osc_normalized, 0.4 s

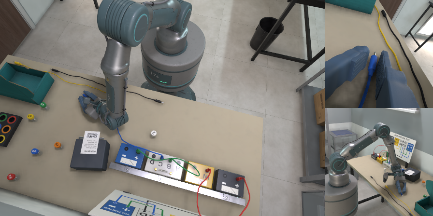R 465 -227 20, -25 -89 -39, -97 21 13, 17. Base. Camera 712 258 830, -39 -16 -91, -45 89 4

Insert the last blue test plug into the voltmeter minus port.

[0.005, 0.000, -0.017, 0.000, 0.000, 0.000, 0.84, 0.000, 0.000, 0.000]
